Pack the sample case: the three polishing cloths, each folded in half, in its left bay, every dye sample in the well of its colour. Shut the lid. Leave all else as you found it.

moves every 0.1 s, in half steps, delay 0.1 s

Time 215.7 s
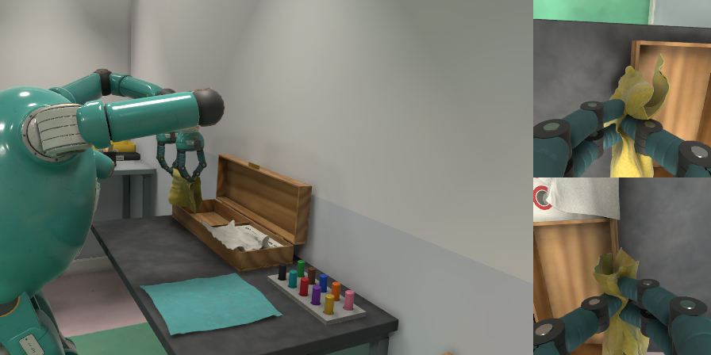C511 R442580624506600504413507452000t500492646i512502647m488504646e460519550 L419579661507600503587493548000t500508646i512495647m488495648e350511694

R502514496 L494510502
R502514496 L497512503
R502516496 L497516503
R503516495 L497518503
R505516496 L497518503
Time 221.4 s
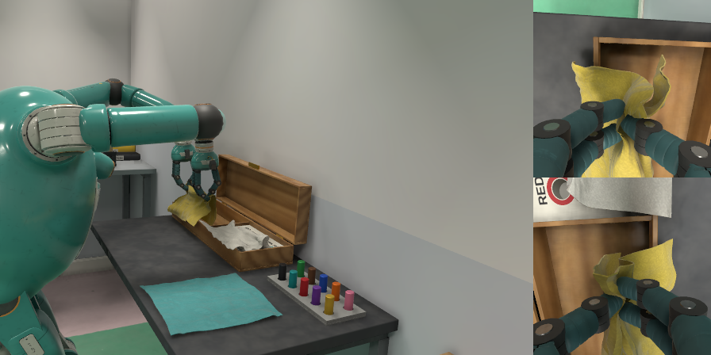C511 R455595631509599505413511452000t500492646i512502647m488504646e459528555 L432595669509599505587489548000t500508646i512495647m488495648e360519693

R515512502500500497500 L512512511503500497500
R514514504 L511514509
R513514502500500497500 L511514509
R513516502 L511516509500500497500
R513516502502502496500 L509516508
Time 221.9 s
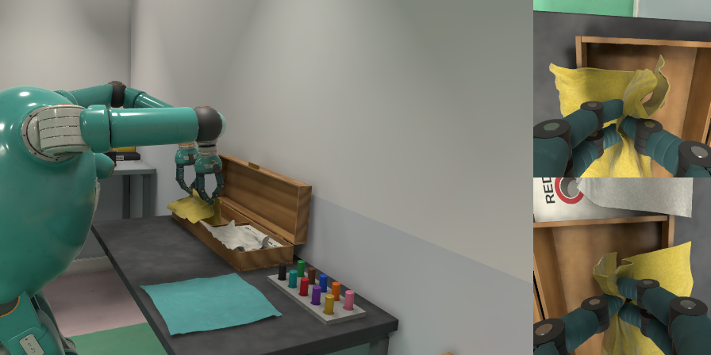C511 R458599633511599506413512452000t500492646i512502647m488504646e459530556 L436598670511599506587487548000t500508646i512495647m488495648e362521693

R510514502 L507514508
R508512501 L507512508502498499500
R506510500 L504510505
R504508499 L501508504
R504506499
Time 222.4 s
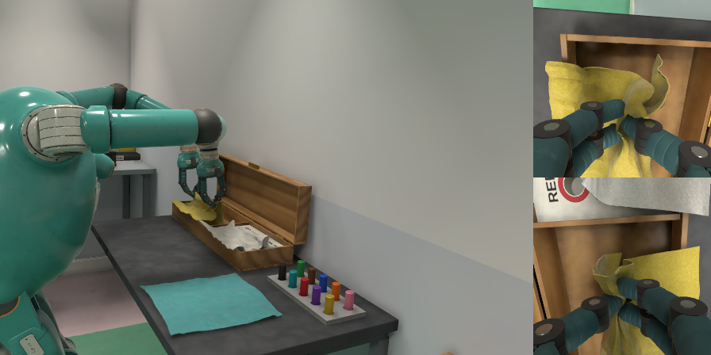C511 R460601634512599507413514452000t500492646i512502647m488504646e458532556 L438601672512599507586486548000t500508646i512495647m488495648e363523693

hold
R503502497
hold
R502502496 L498502501
R500506494498500501500 L497506500500500503500
R498512494497500503500 L496512501498500504500
R495522494495500507500 L494522500495500507500
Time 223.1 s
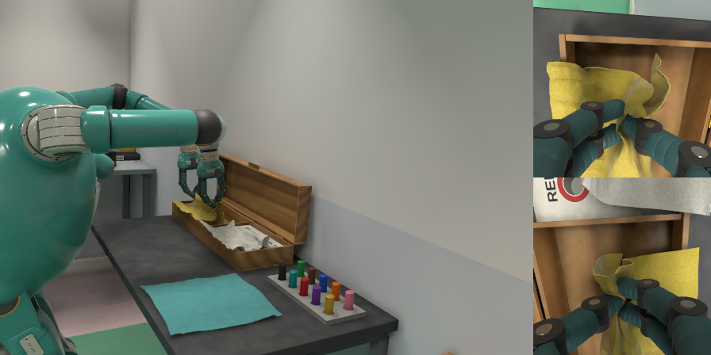C511 R459602634511599507413513452000t500492646i512502647m488504646e458533556 L437602671511599506587487548000t500508646i512495647m488495648e364524693

R493530492495500510500 L494530500495500510500
R495536494494500511500 L496538501495500512500
R498540494494500511500 L497540500495500510500
R500542497 L498540501495500507500
R502542499497502503500 L500542503497500505500
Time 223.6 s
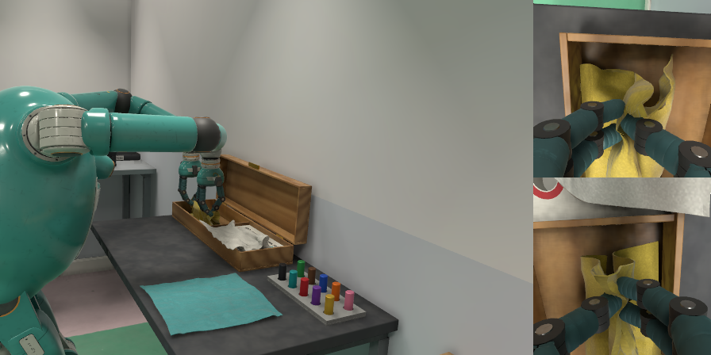C511 R458610633503600502413503451000t500492646i512502647m488504646e457539558 L437610671503600502587496548000t500508646i512495647m488495648e368529691

R503540500497500503500 L501540504
R506536500497500503500 L502536506500500503500
R504528499 L504526505
R504520499 L501518504
R504512499 L500510503
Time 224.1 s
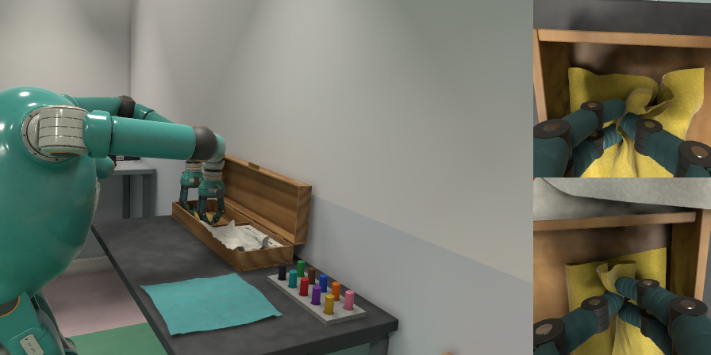C511 R458619633501600501413501451000t500492646i512502647m488504646e455544560 L438619671501600500588499548000t500508646i512495647m488495648e370534690

R502508496498500501500 Le504496499
R502506496
hold
hold
R503496497 L498494501
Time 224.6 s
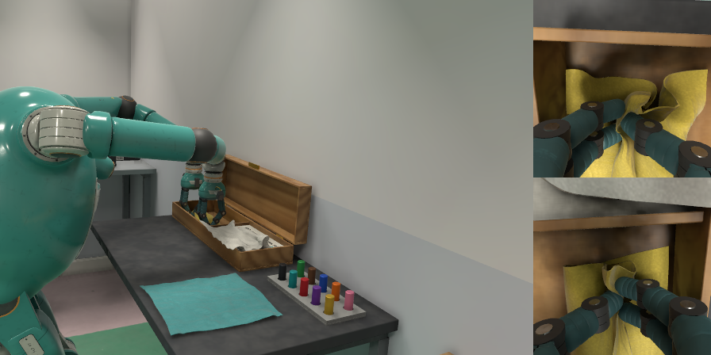C511 R458619633500600500413500451000t500492646i512502647m488504646e455544560 L438620671501600500588499548000t500508646i512495647m488495648e371533690

R504488499 L500486503
R504476499500500497500 L501474504
R504464499 L501464504502500499500
R504452499500500497500 L501452504
R504444499500502497500 L501444504500500497500
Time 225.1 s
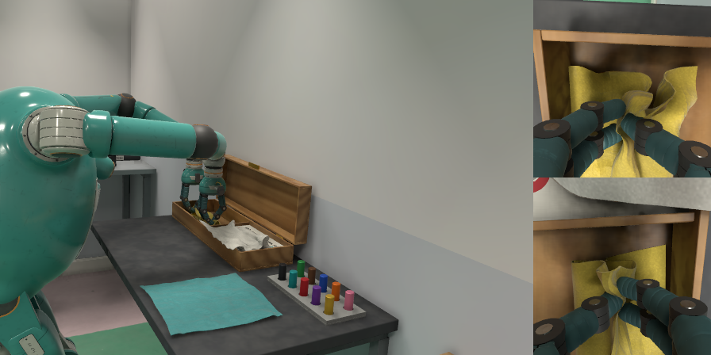C511 R459613633501600501413501451000t500492646i512502647m488504646e456540559 L438613672501600501588498548000t500508646i512495647m488495648e370529691

R503442497502502496500 L500440503502500496500
R502442496 L497442503
R499442496500500497500 L496442501502498499500
R498442494 L494442500502498499500
R495442491500500497500 L493442498502500499500
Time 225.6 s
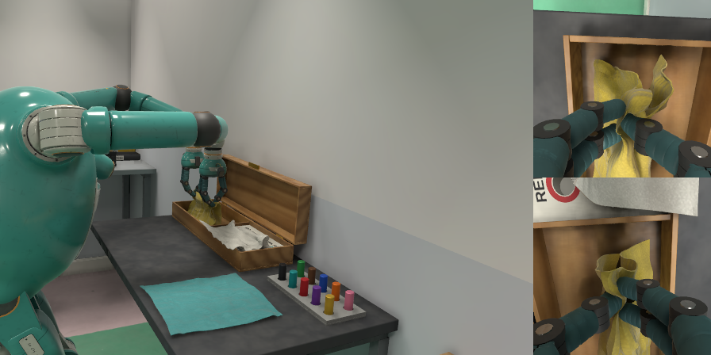C511 R459598633504600503412505452000t500492646i512502647m488504646e458531557 L438597672504600502587495548000t500508646i512495647m488495648e366521691

R492442488 L490440495502500499500
R491442487 L486440493502500499500
R490444485500500497500 L483444493502500499500
R488450486 L483452493e483470499
R488458486 L486458493502498499500
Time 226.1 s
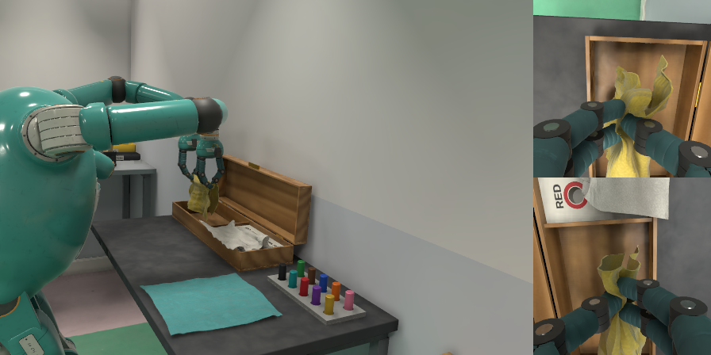C511 R456582631506600504413507452000t500492646i512502647m488504646e459522554 L435582669506600503587493548000t500508646i512495647m488495648e362514692

R492470488 L489468496
R498482491 L490482498
R500490494 L496490501
hold
hold
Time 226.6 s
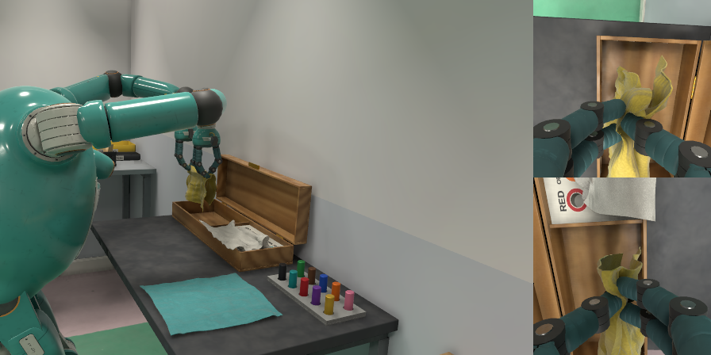C511 R454576630506600504413507452000t500492646i512502647m488504646e459519553 L434576668507600503587493549000t500508646i512495647m488495648e360511691

R502502496
hold
hold
hold
hold
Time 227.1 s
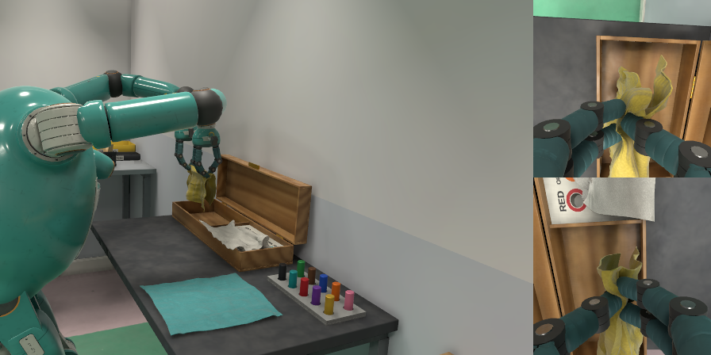C511 R454576629506600504413507452000t500492646i512502647m488504646e459519553 L434576668507600503587493548000t500508646i512495647m488495648e360511691

hold
B497500500
B489500500
B476500500
B462500500
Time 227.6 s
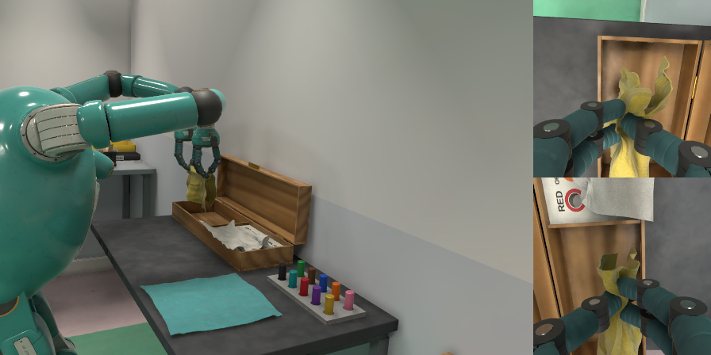C511 R453577628505600504413506452000t500492646i512502647m488504646e454519551 L432577667506600503587493548000t500508646i512495647m488495648e356511689

R493496492500500497500 L489496499 B450500500
B442500500
B439500500
B438500500
B440500500
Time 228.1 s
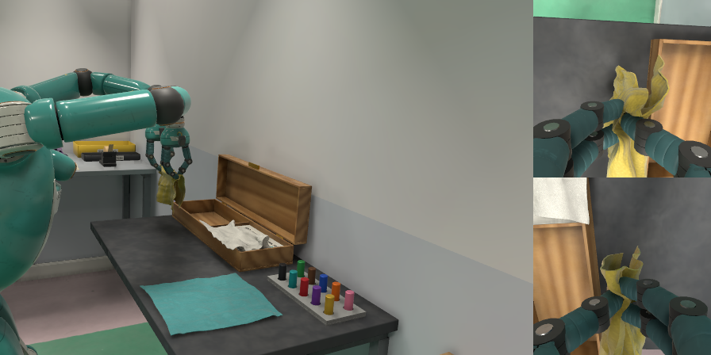C511 R426576614506600504413508452000t500492646i512502647m488504646e428519536 L405576652507600503587493548000t500508646i512495647m488495648e329511674

B446500500
B455500500
B466500500
B479500500
hold
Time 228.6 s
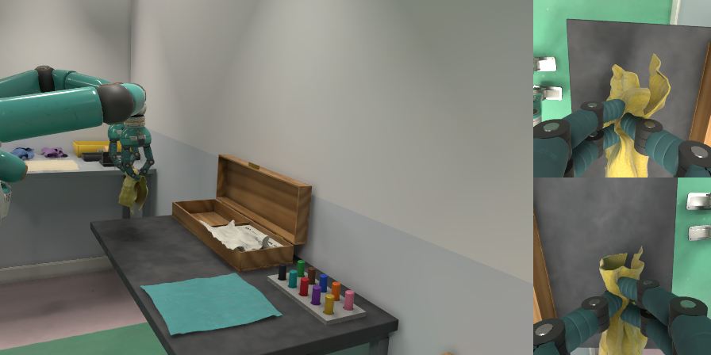C511 R404576602507600504413508451000t500492646i512502647m488504646e408519525 L383576640507600503587492548000t500508646i512495647m488495648e309511664

hold
R505504503500500500500 L505504503 B500500500
L501502502500500500500
hold
hold
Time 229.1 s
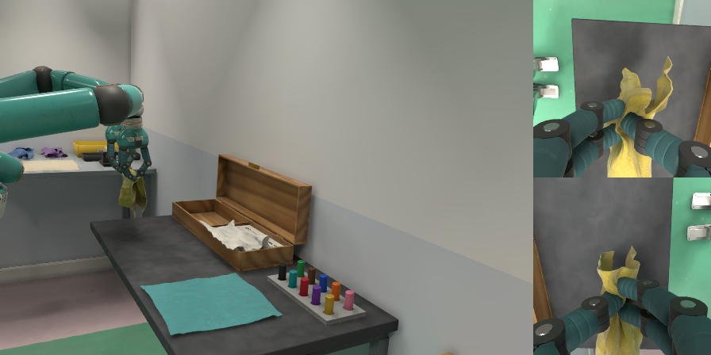C511 R404576602507600505413508451000t500492646i512502647m488504646e408519525 L383576640507600503587493548000t500508646i512495647m488495648e309511664

L501502502
hold
hold
hold
hold
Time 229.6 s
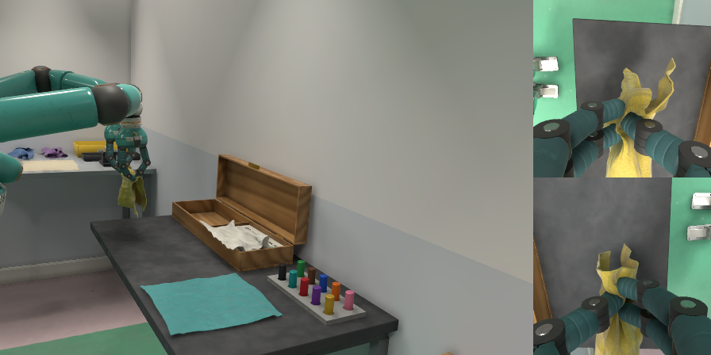C511 R403576602507600505413508451000t500492646i512502647m488504646e408519525 L383576640507600503587493548000t500508646i512495647m488495648e309511664

hold
R502502490 L500502494
R503500482 L500500484
R505502469 L500500473
R506504458 L502502463
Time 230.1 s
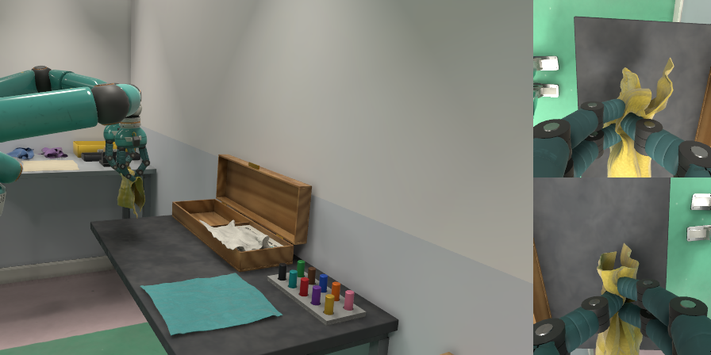C511 R404576600507600505413508451000t500492646i512502647m488504646e409519522 L383576637507600503587493548000t500508646i512495647m488495648e310511663

R505506448498500501500 L502508453
R505508442 L501510446
R507512441 L501512446
R505516442 L501514449
R505518445 L500516452
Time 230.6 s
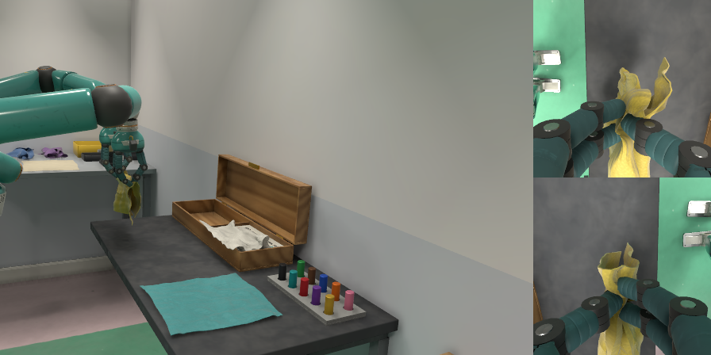C511 R405578586506600505413508451000t500492646i512502647m488504646e414519508 L384578624507600503587492548000t500508646i512495647m488495648e317512660

R505520448497502500500 L499518453500500503500
R505520451 L499520456
R503522452 L497522460
R502526453 L495526461e522502486
R501530459 L495530464
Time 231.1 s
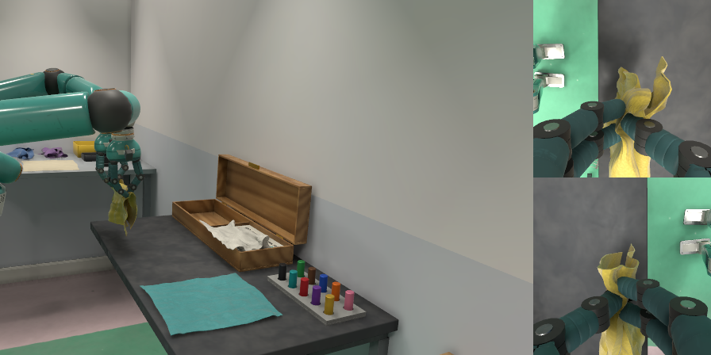C511 R405583574506600504413507452000t500492646i512502647m488504646e417522497 L384583612506600503587493548000t500508646i512495647m488495648e324513656

R501534465 L496532471
R501534470 L496534480
R500528479 L497526487
R501520486 L496518493
L496510498
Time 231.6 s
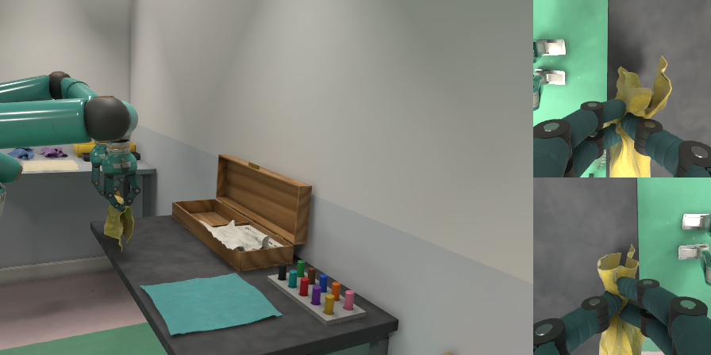C511 R405591567506600504413507451000t500492646i512502647m488504646e418525492 L384590605506600503587493548000t500508646i512495647m488495648e329516654

hold
hold
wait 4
R500502494 L496500501
R498504491 L492500499
R494504490 L486500496
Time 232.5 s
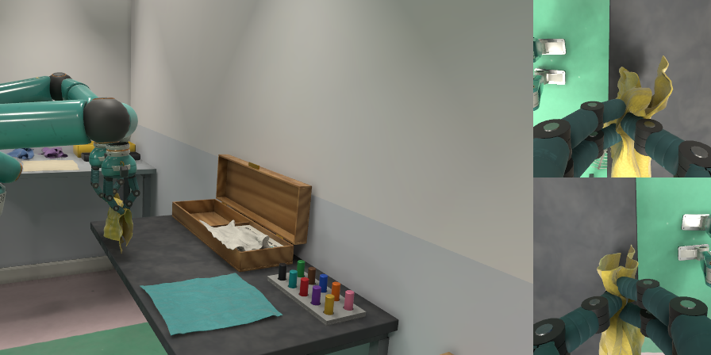C511 R404591567506600504413507451000t500492646i512502647m488504646e418525492 L383591604506600503587493548000t500508646i512495647m488495648e328516654

R491504489 L481502493
R489506488 L478502493
R489508488 L478502493
R491510489 L479504494
R496510493 L480504496
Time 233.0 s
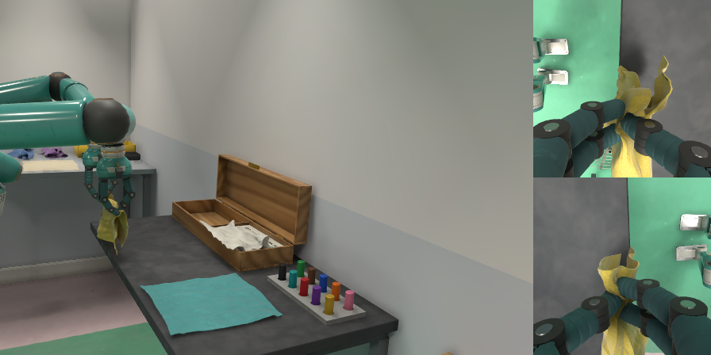C511 R401592565506600504413507452000t500492646i512502647m488504646e418526491 L379592602506600503587493548000t500508646i512495647m488495648e328516654

R500514494 L485506498
R500516494 L489508499
R500518494 L493514501
R503520495 L493518501
R503522495 L494522502
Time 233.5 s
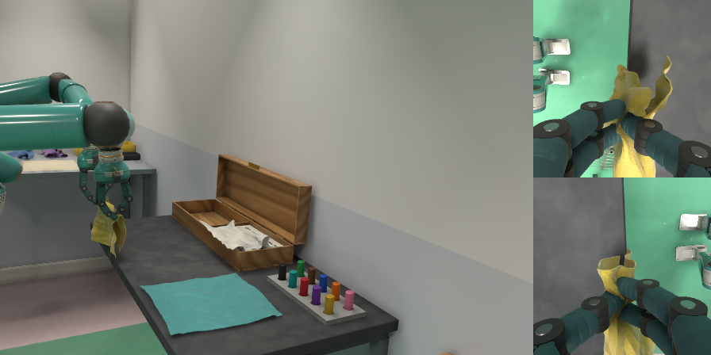C511 R400596564506600504413507451000t500492646i512502647m488504646e418528491 L376594600506600503587493548000t500508646i512495647m488495648e328517655

R503522495 L494526502
R503520495 L495526504
R505520496 L495522504
R506518498 L501518507
R509516498 L505516509
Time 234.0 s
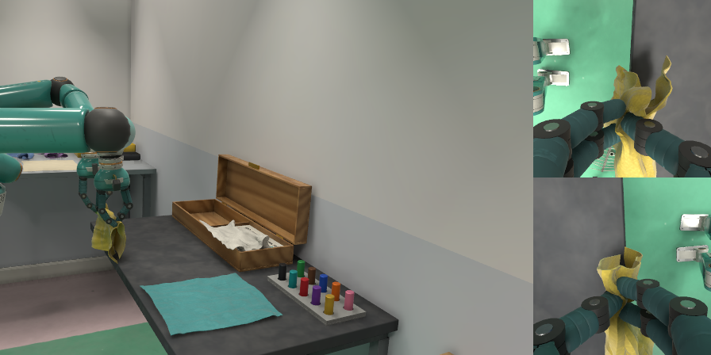C511 R400601565506600504413507451000t500492646i512502647m488504646e418530491 L376600600506600503587493548000t500508646i512495647m488495648e329520655

R513514499 L512514511
R515514502 L515514514
R517512504 L516512515
R517512504 L515512514
R515512502e500498506 L515510514e503500497
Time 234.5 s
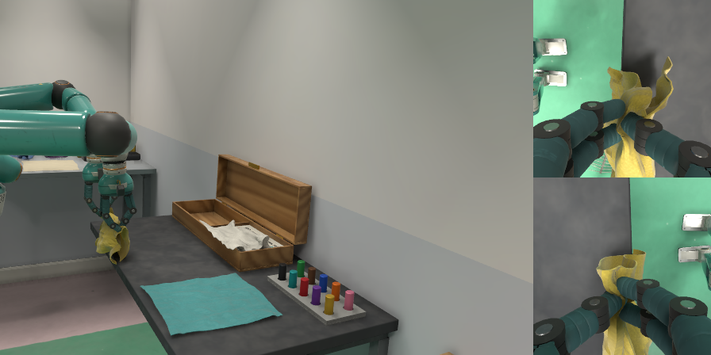C511 R403604566506600504413507451000t500492646i512502647m488504646e418532492 L380603603506600503587493548000t500508646i512495647m488495648e330523654

R515512502 L513510512
R515510502 L515510511
R515510502 L513510512
R517510504 L515508514
R517508504 L516508512
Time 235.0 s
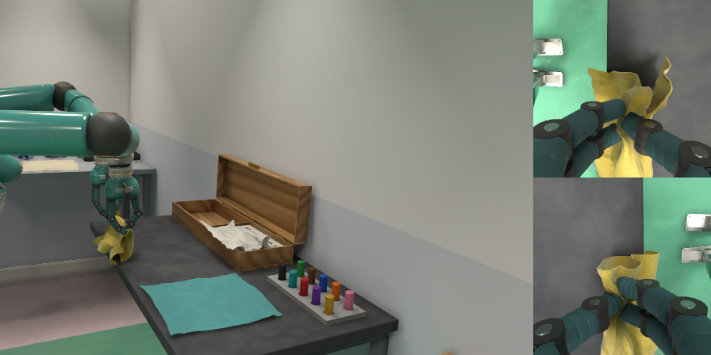C511 R407606568506600504413507451000t500492646i512502647m488504646e418533494 L385605605506600503587493548000t500508646i512495647m488495648e331524653

R513508502 L513508512
R511508501 L511506509
R510506499 L507504508
R507504499 L505502506
hold
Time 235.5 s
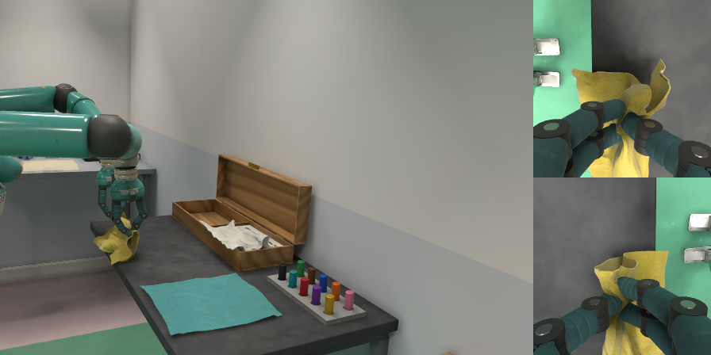C511 R409607569506600504413507451000t500492646i512502647m488504646e418534495 L388606607506600503587493548000t500508646i512495647m488495648e332525653

hold
hold
R502504496 L498504504
R500508494 L500508506
R499514493 L502514506
R498518491 L504518507
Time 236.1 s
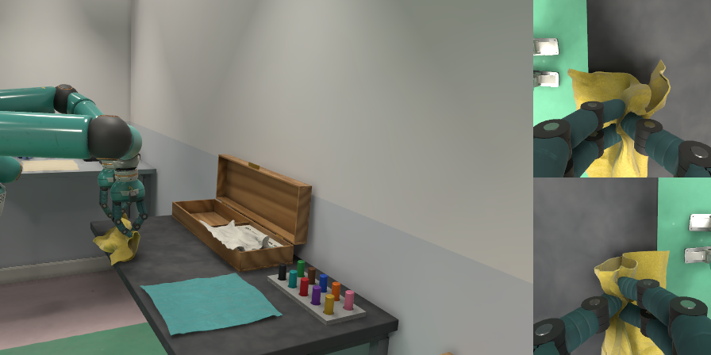C511 R409609569506600504413507451000t500492646i512502647m488504646e418534495 L389608608506600503587493548000t500508646i512495647m488495648e333526653

R499522493 L505520509
R500524494 L508522512
R505524496 L509524513
R507524496 L511524512
R511524498 L512524514
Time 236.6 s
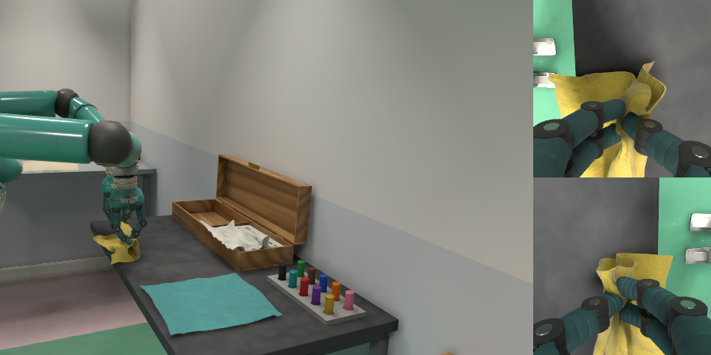C511 R409614569506600504413507451000t500492646i512502647m488504646e418537495 L392613609506600503587493548000t500508646i512495647m488495648e334529652

R516522500 L513524515
R518520503 L514522517
R521520503 L514522517
R524518503 L513520515
R521516503 L510516515
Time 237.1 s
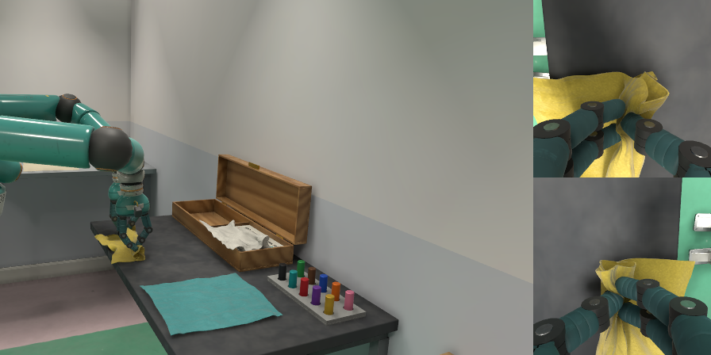C511 R413619571506600504413507451000t500492646i512502647m488504646e418540497 L396619612506600503588494548000t500508646i512495647m488495648e336533650

R517512501 L509512513
R513508499 L505508512
hold
R506504495 L498504507
hold
hold
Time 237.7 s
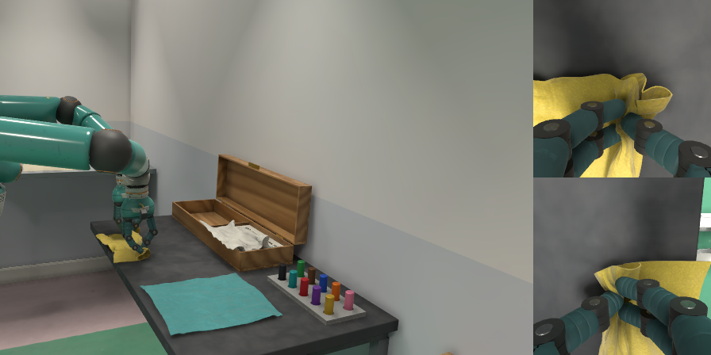C511 R416620572506600504413507451000t500492646i512502647m488504646e417541498 L398620613506600503587493548000t500508646i512495647m488495648e337534650

R502504493 L497504505
R502506493
R501510492 L494506505
R499510490
R495508488 L494506505
R495508488 L495508504
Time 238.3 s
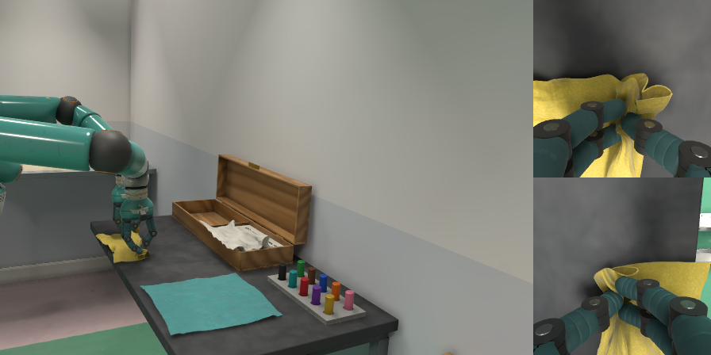C511 R415621572506600504413507451000t500492646i512502647m488504646e417542498 L397620613506600503587493548000t500507646i512495647m488495648e336535650

R495508488 L494508505
R497508487
R497506487 L497506505
R498504489
hold
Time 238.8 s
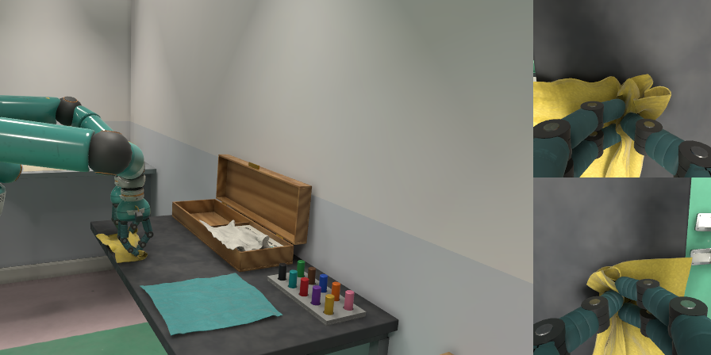C511 R413621571506600505413507451000t500492646i512502647m488504646e417542497 L397621612506600503588493548000t500507646i512495647m488495648e336535650

hold
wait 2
R503506492 L497506508
R503510492 L497508508
R503512492 L498510507
R503512492 L499510508
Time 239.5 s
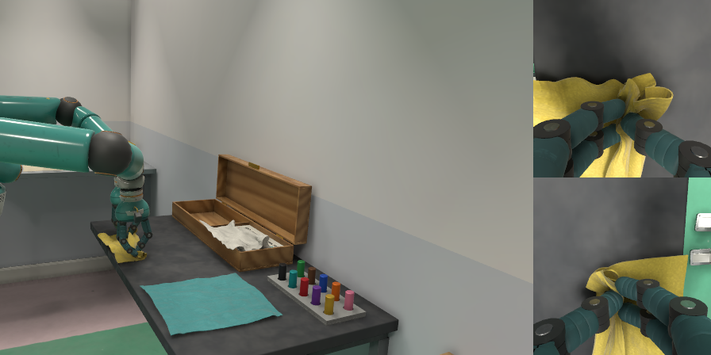C511 R412622571506600505413507451000t500492646i512502647m488504646e417543497 L397622612506600503588493548000t500507646i512495647m488495648e337535650

R505512493 L498510510
R505512493 L497510508
hold
R503510492
hold
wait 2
